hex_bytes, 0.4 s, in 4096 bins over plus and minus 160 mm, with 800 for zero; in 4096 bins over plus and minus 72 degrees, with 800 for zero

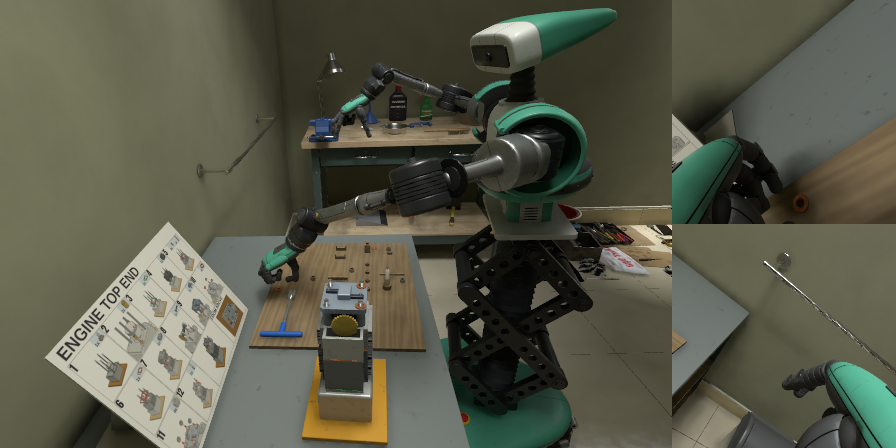R 42 325 1348, -1 100 -1, -100 -1 4, 96, tips 15 -13 123, 23 104 125, 6 106 125, -10 40 66, -22 39 59. L -175 611 878, 1 100 -1, 100 -1 -2, 15, tips 18 -26 107, 17 -68 108, 6 -44 74, -10 -40 66, -21 -39 60. Base. Camera 646, -2 44 90, 100 4 0

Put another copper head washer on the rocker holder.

80080080080080080000080080080080080080080080080080080080080080080082878C907800800800D78800800800800800800800800800800800800800800800800800800
